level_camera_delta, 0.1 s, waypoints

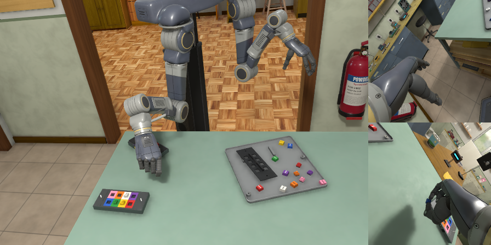R -182 711 776, -6 99 -14, 34 -11 -94, 4, tips 18 33 107, 18 58 108, 6 45 63, -10 42 56, -22 42 51. L 419 637 1274, 0 100 0, -73 0 69, 96, tips 15 12 123, 21 -106 124, 4 -106 125, -13 -107 122, -28 -104 102. Base. Camera 775, -7 55 83, 99 12 0

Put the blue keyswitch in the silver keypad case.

R425500469497534502496t500506497i501493497m500499500r500499501l501500500 L500500500 B500500500
